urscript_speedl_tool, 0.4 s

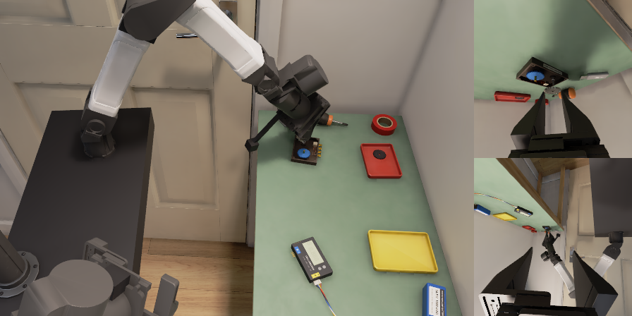R -118 563 242, 40 52 76, -89 0 47, 75. L 164 727 723, 55 76 36, -56 1 83, 30. Camera 1556, 0 75 66, 100 -1 0

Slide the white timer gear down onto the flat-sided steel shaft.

speedl(in_tool([0.000, 0.000, 0.000, 0.00, 0.00, 0.00]), a=5) # right
rq_move(0) # right
speedl(in_tool([0.008, 0.005, 0.030, -0.02, 0.02, 0.00]), a=5) # left
rq_move(167) # left
